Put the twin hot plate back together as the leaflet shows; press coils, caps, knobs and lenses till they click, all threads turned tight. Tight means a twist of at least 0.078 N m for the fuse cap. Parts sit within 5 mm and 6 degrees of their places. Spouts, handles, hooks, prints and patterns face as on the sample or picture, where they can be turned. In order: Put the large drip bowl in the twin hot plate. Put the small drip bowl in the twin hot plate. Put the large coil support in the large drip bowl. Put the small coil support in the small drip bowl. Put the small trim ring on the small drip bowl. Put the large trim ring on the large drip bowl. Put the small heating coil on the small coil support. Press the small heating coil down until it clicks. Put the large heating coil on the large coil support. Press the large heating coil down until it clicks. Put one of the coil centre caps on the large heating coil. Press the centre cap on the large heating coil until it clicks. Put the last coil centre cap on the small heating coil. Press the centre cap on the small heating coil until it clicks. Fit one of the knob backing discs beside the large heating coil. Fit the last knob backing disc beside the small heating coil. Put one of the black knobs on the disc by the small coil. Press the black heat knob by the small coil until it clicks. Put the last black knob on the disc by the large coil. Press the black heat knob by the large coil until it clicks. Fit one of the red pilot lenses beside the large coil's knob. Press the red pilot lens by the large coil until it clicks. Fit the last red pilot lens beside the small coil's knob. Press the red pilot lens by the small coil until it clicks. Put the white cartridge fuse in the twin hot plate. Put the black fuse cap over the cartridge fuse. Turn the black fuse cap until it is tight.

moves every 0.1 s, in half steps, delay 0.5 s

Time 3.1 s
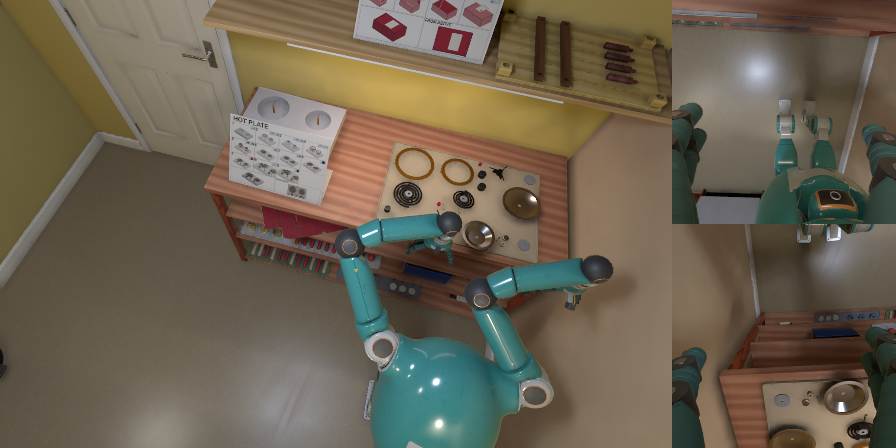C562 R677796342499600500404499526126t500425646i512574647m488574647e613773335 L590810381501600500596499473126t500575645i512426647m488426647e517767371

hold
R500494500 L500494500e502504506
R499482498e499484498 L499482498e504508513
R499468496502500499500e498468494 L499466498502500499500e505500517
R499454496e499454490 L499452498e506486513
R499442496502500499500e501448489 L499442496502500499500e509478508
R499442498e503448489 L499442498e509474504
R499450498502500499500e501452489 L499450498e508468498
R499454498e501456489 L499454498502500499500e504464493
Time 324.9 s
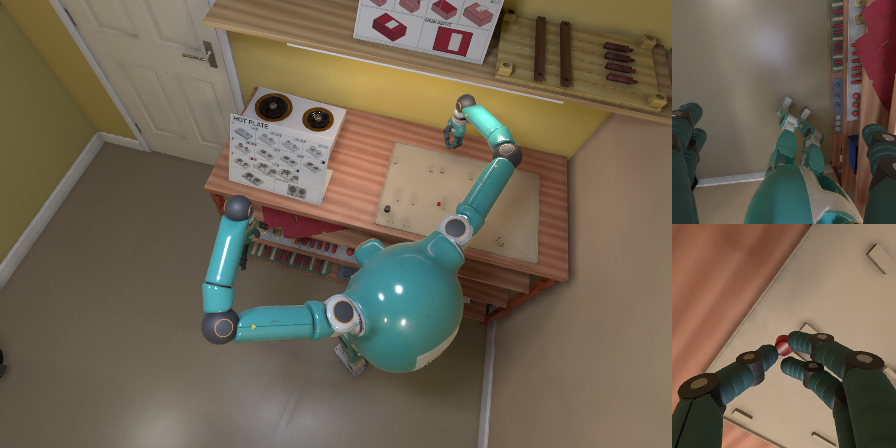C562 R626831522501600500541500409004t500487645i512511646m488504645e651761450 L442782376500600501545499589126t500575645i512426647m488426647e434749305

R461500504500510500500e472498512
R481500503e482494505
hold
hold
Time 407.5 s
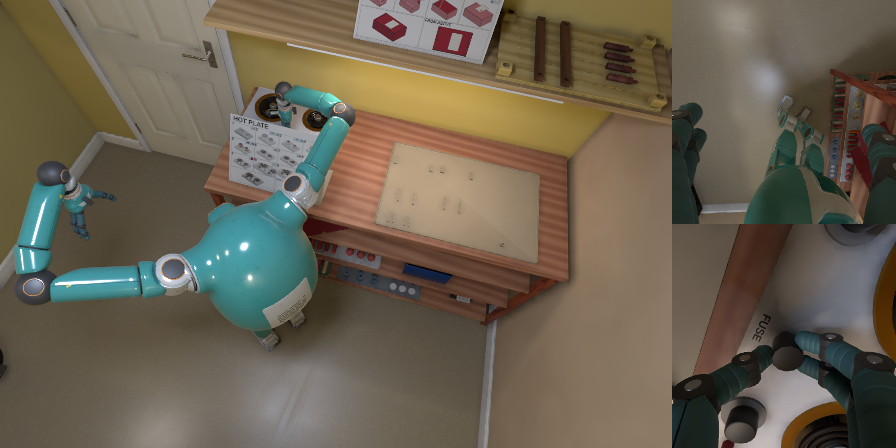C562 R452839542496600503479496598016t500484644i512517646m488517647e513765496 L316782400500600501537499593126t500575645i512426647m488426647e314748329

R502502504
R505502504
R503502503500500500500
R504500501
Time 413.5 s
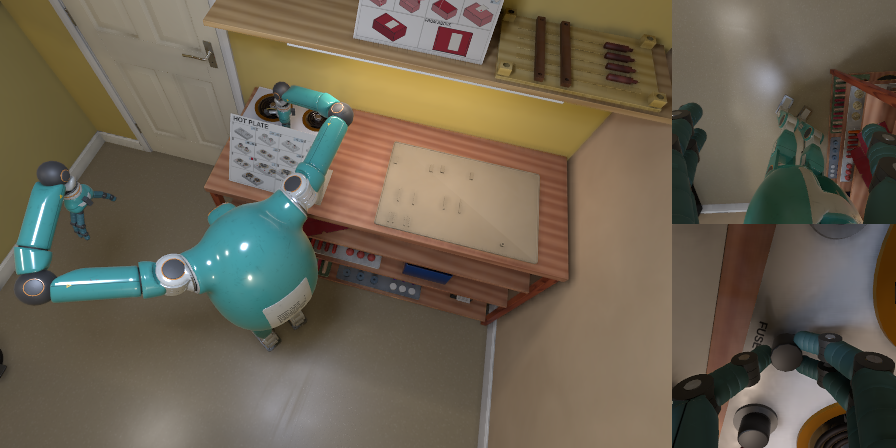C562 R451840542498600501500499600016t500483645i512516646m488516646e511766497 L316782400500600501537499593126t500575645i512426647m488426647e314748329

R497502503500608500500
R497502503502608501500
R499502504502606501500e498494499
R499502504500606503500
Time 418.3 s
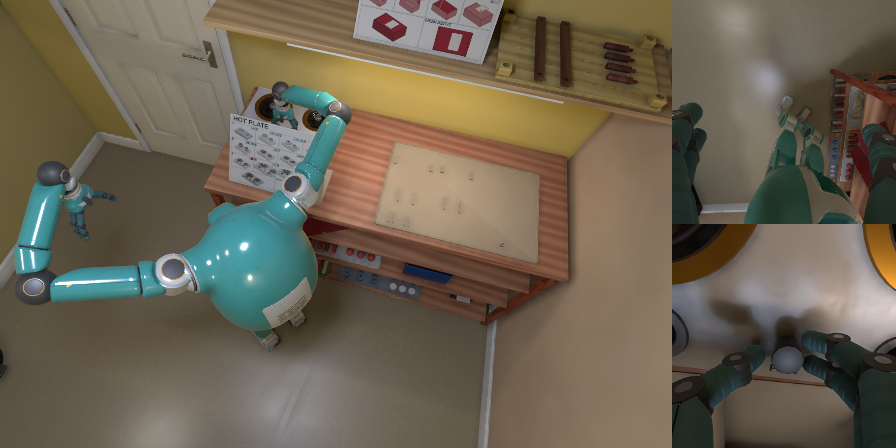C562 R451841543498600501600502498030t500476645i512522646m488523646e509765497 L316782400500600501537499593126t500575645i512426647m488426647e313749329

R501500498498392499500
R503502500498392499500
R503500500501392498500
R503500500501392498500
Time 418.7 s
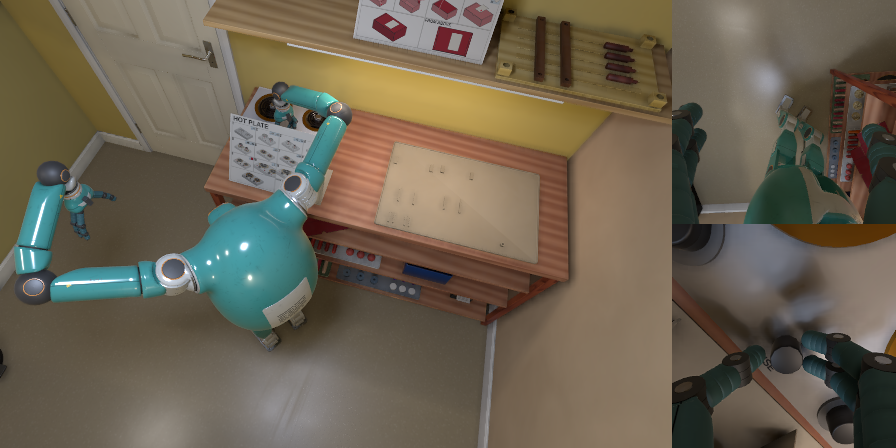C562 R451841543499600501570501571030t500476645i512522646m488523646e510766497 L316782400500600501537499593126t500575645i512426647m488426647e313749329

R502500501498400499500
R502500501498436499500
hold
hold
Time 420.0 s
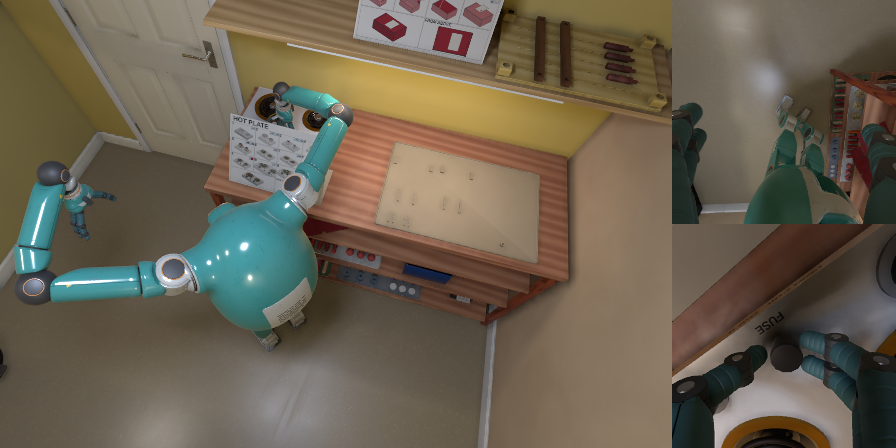C562 R452841543499600501436498577025t500478645i512520646m488521646e511767497 L316782400500600501537499593126t500575645i512426647m488426647e314748329

Rt500510496i500493497m500493497
Rt500513495i500490497m500490497
R500500500500524500500i500491497e498492499
R498500499502566501500i500490497
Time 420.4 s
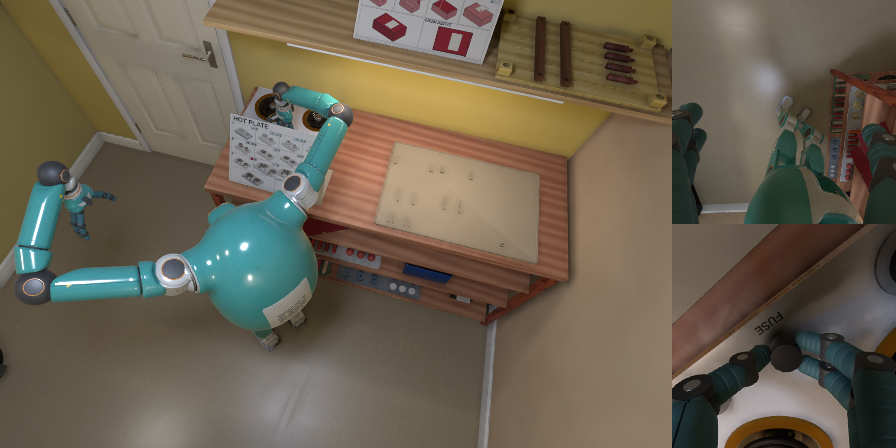C562 R452841543499600501437498578019t500481646i512518647m488518647e511767497 L316782400500600501537499593126t500575645i512426647m488426647e314748329

R497500500502596501500
R497500500499606502500
R497500500499608502500
R497500500500608503500
R497500500502608501500e497492500
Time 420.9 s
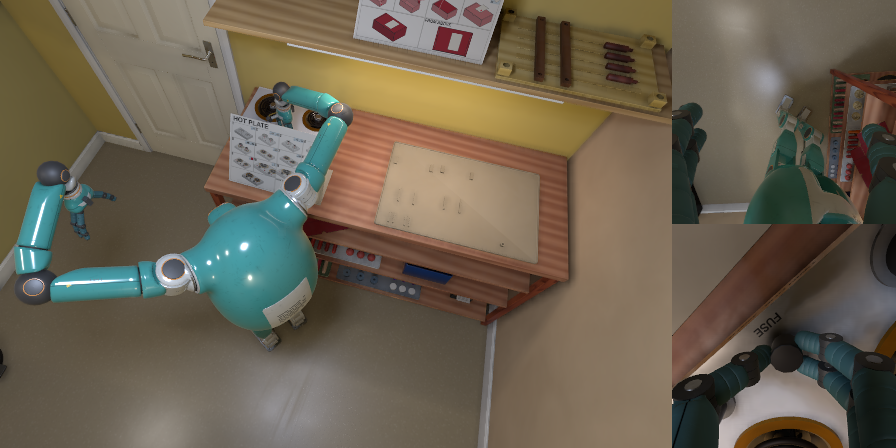C562 R452841542499600501449498586017t500483645i512517646m488517646e511767497 L316782400500600501537499593126t500575645i512426647m488426647e314748329

R496500502502608501500
R497500503499608502500
R497500503500608503500
R497500503502608501500
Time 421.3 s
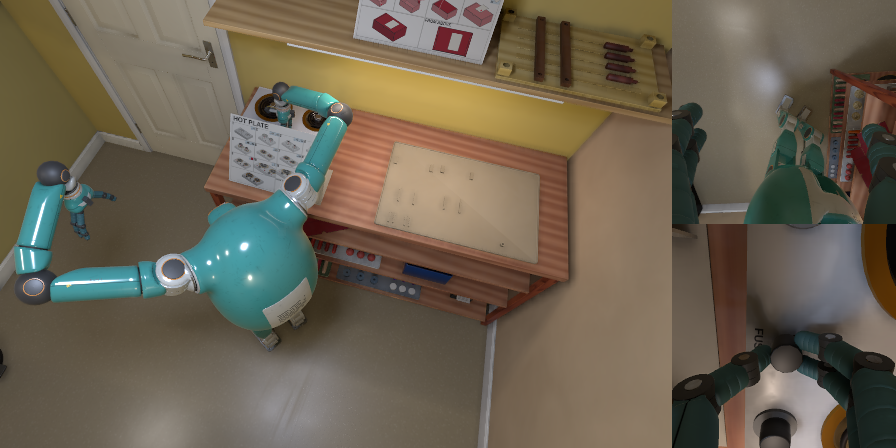C562 R451841542499600501524500597017t500483645i512516646m488517646e510767497 L316782400500600501537499593126t500575645i512426647m488426647e314748329

R497500503502606501500
R499500504500608503500e493494502
R499500504500608503500
R499500504500608503500
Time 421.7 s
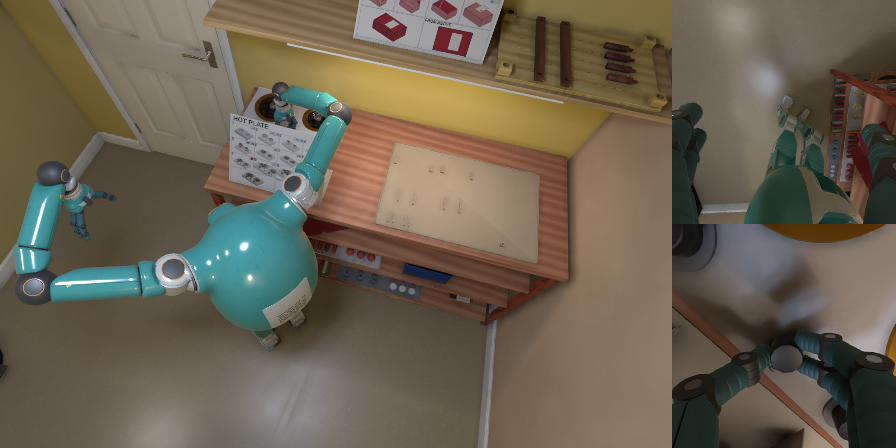C562 R451841543499600501587501550017t500483645i512517646m488517646e510766497 L316782400500600501537499593126t500575645i512426647m488426647e313749329

R499500504500608503500
R502500504499608502500
R502500504500608500500
R502500504502608501500e498492499
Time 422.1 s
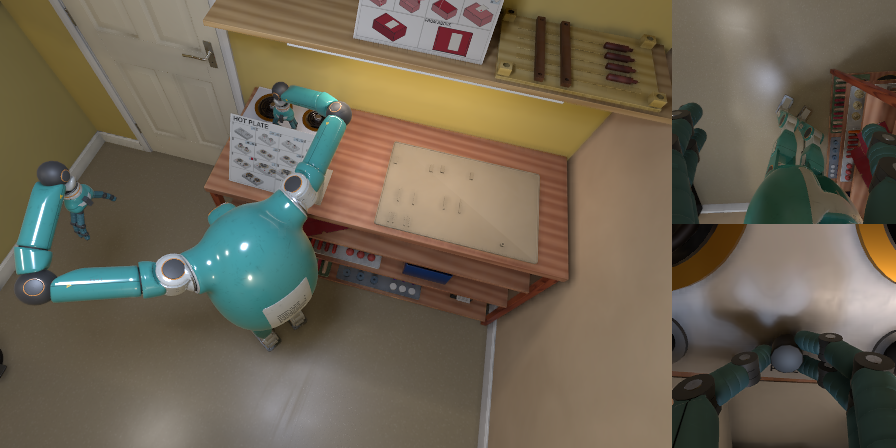C562 R451841543499600501596502472017t500483645i512517646m488517646e509765497 L316782400500600501537499593126t500575645i512426647m488426647e313749329

R503500503502608501500
R503500503500608503500
R502502501502608501500
R502500501502608501500
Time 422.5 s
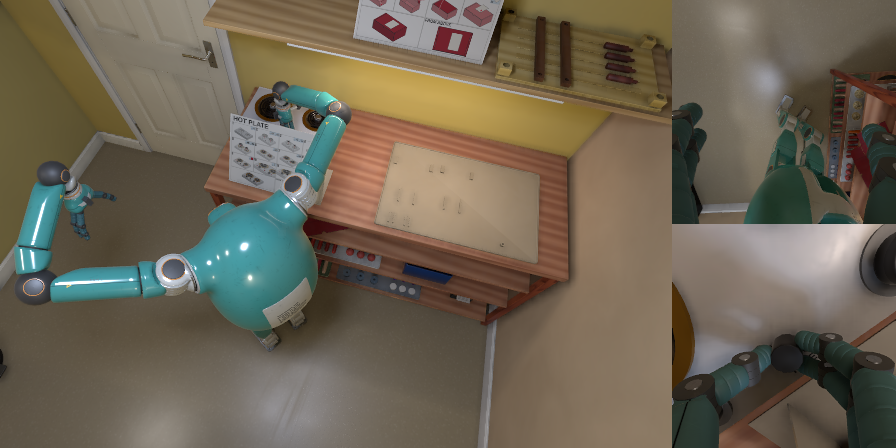C562 R451841543499600500547501412017t500483645i512517646m488517646e509765497 L316782400500600501537499593126t500575645i512426647m488426647e314748329

R503500500502608501500
R503500500499608502500e498490499
R503500500499608502500
R501500498502608501500
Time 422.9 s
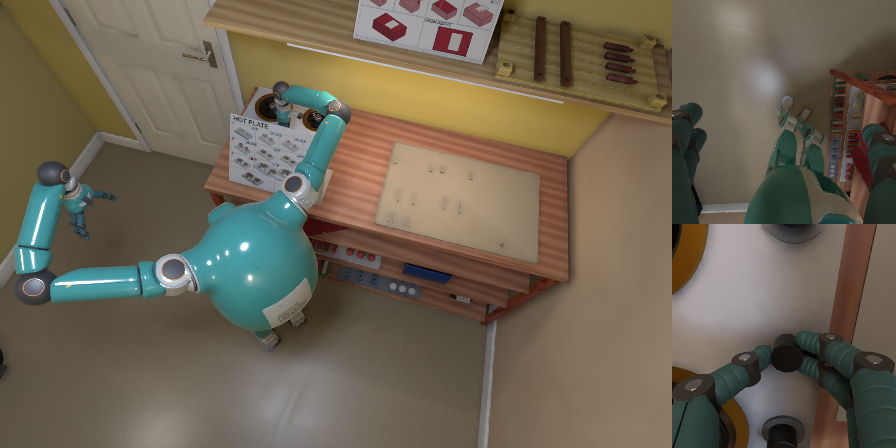C562 R451841544498600501469500405017t500483645i512517647m488517646e509764497 L316782400500600501537499593126t500575645i512426647m488426647e314748329

R501500498502608501500
R500500500499586502500
R500500500500546500500
R500500500500516500500
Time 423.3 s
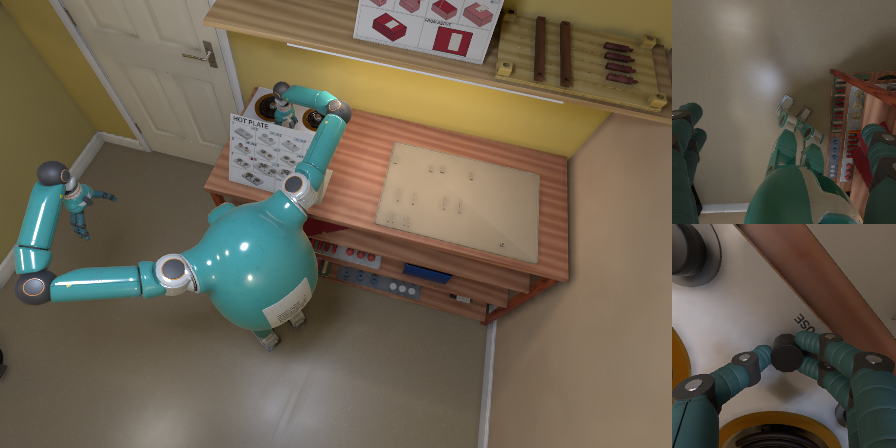C562 R452841543498600501410499456017t500483645i512517647m488517646e509763497 L316782400500600501537499593126t500575645i512426647m488426647e314748329

hold
hold
R500500500500496500500t500506498i500495498m500495498
R500500500500486500500t500499500i500499500m500499500
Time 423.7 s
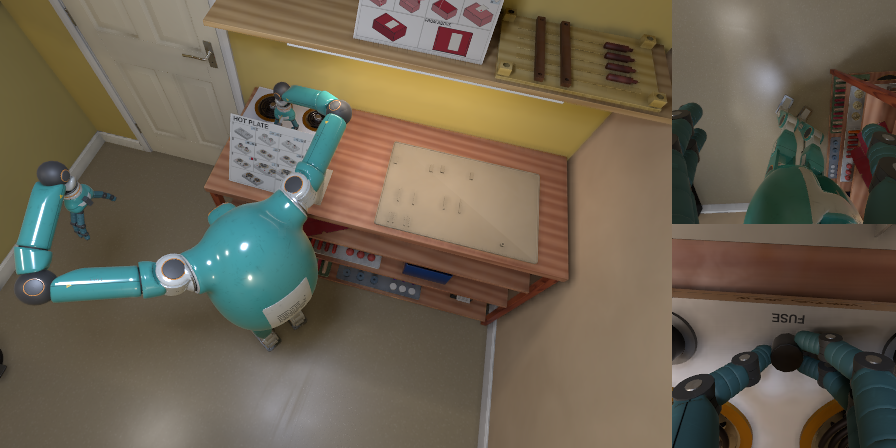C562 R452841543498600501403498523017t500483645i512517646m488517646e509763497 L316782400500600501537499593126t500575645i512426647m488426647e314748329

R500500503501456498500t500499500i500502500m500502500
R500502503500424497500t500498500i500503500m500503500
R500502503500406497500t500497500i500504500m500505500
R499500502500404500500t500495500i500503500m500505500
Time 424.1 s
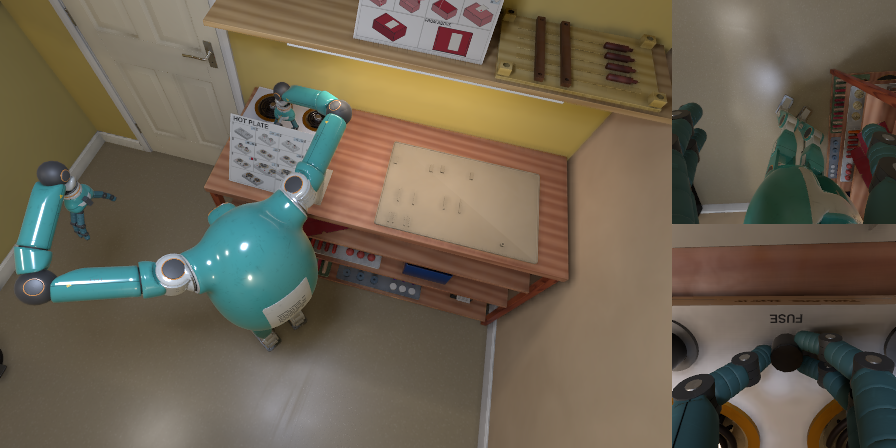C562 R452841543498600501403498525017t500483645i512517646m488517646e509763497 L316782400500600501537499593126t500575645i512426647m488426647e314748329

R499500502500404500500i500503500e497496500
R499500502500404497500
R499500502501402498500
R499502502500402500500
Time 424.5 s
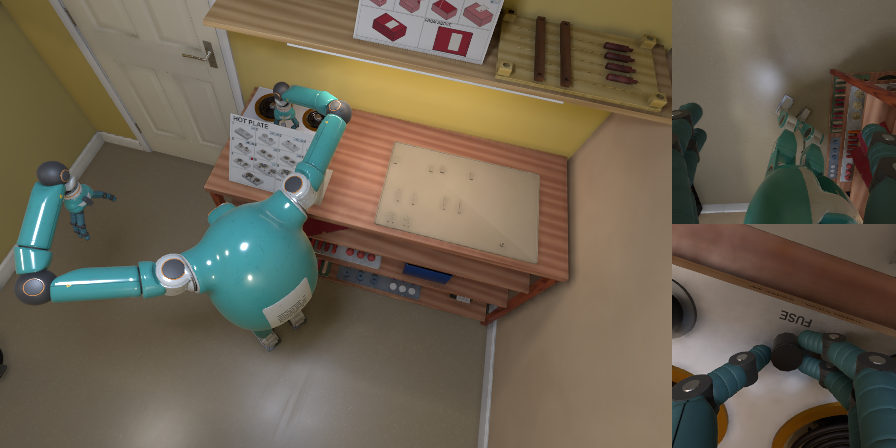C562 R452841543499600501401499485022t500481645i512520647m488519646e509763497 L316782400500600501537499593126t500575645i512426647m488426647e314748329

R499500502500404500500
R497500500500404497500
R497498500500404497500
R498500499501404498500
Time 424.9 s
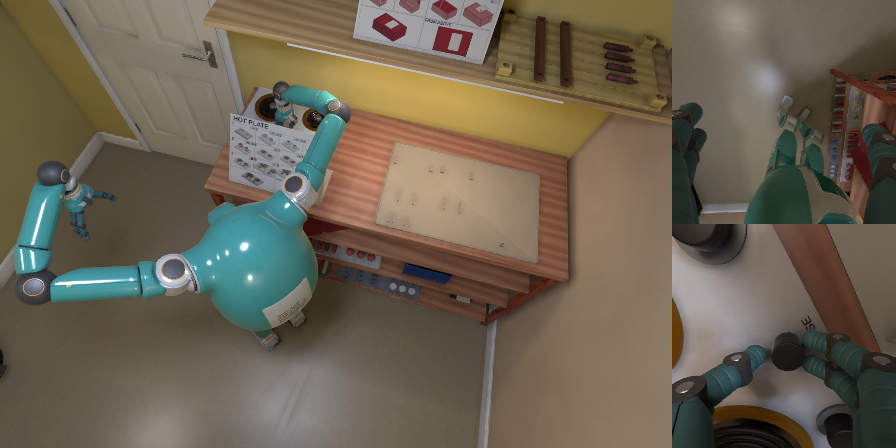C562 R452841544499600501436500424030t500476646i512523647m488523646e509763497 L316782400500600501537499593126t500575645i512426647m488426647e314748329

R498500499500404500500
R498500499500404500500e496496502
R498500499501404498500
R498498499501410498500
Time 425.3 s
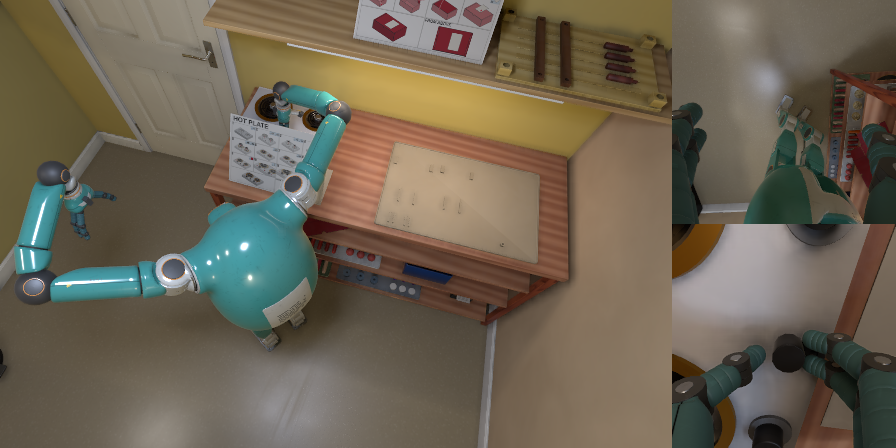C562 R451841544499600501502501400030t500476646i512523647m488523646e509764497 L316782400500600501537499593126t500575645i512426647m488426647e314748329

R500500500498444499500
R500502500498480499500
hold
hold
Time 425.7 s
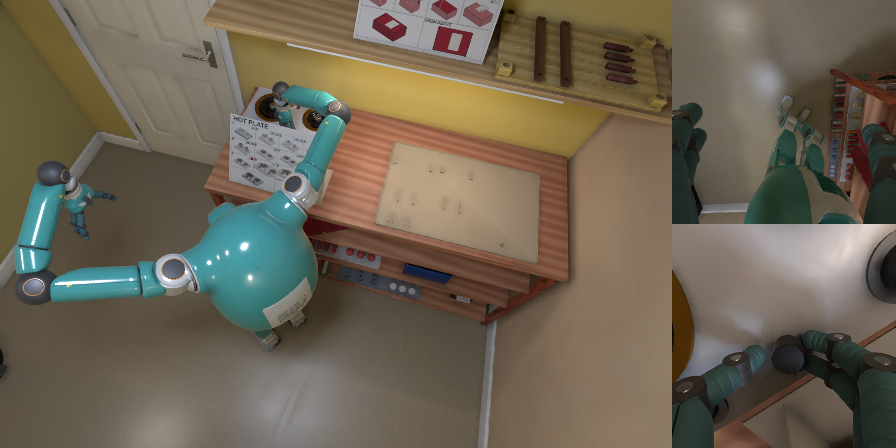C562 R451841544498600501567502426030t500476646i512523647m488523646e509765497 L316782400500600501537499593126t500575645i512426647m488426647e314748329

R500498500502502501500t500504500i500495500m500496500
R500498500502504501500t500505500i500494500m500495500
R500500500500504500500t500505500
R500500500500504500500t500505500i500494500m500495500
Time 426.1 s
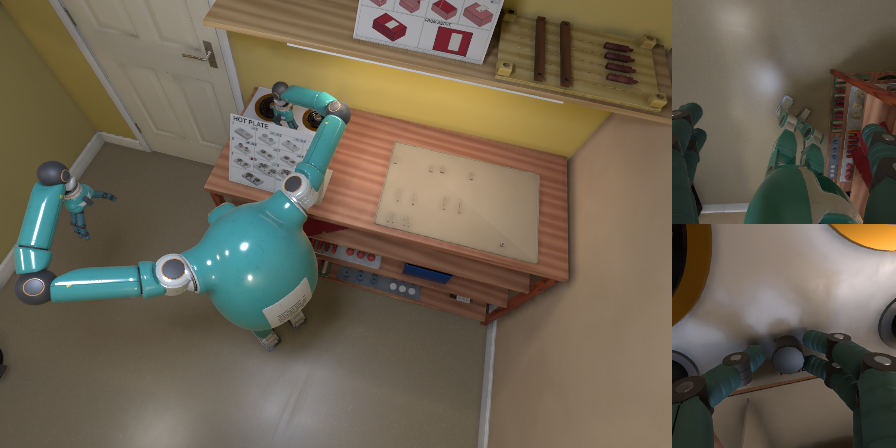C562 R451841543499600501588501453030t500476646i512523647m488523646e509765498 L316782400500600501537499593126t500575645i512426647m488426647e314748329

Rt500505500i500499500m500501500
R499500502500502500500t500502500m500501500
Rt500506498i500494498m500494498
Rt500510495i500489496m500488496
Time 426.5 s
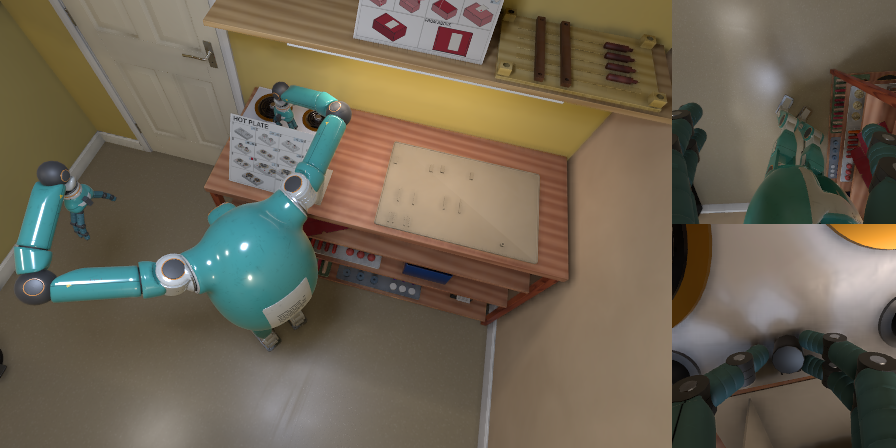C562 R451841543498600501587502452023t500480645i512519647m488520647e509765497 L316782400500600501537499593126t500575645i512426647m488426647e314748329

R500500500500508500500
R500500500500544500500t500510496i500489496
R500500500499580502500i500490497
R500500500500582503500t500511496
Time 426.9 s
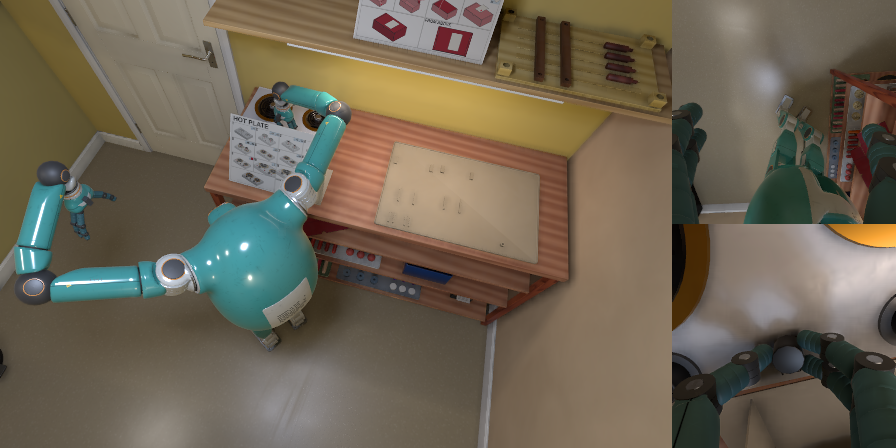C562 R451841544499600501587502450020t500483646i512519647m488521647e509765497 L316782400500600501537499593126t500575645i512426647m488426647e314748329

R500500500502564501500t500513495i500490496m500488496
R497500497498472499500i500492497m500487496
R494500498498448499500
hold
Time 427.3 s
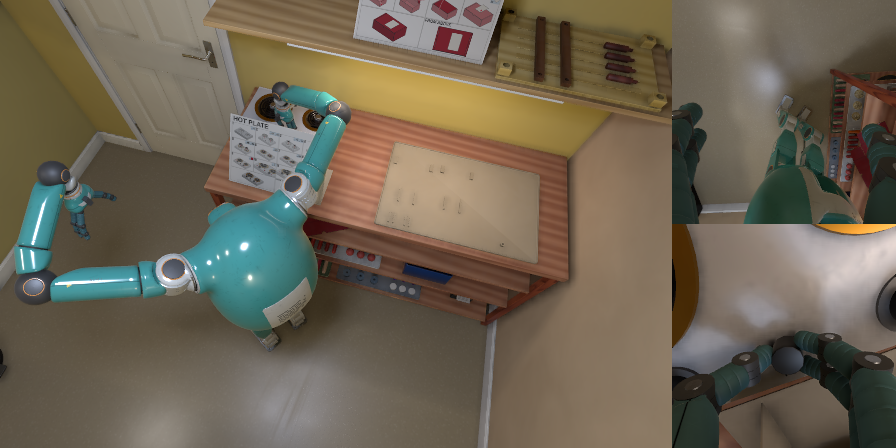C562 R451841544499600501573501432017t500484645i512516646m488519646e509765498 L316782400500600501537499593126t500575645i512426647m488426647e314748329

hold
hold
R497500497500508500500t500515493i500490496m500485495
R497500497500516500500
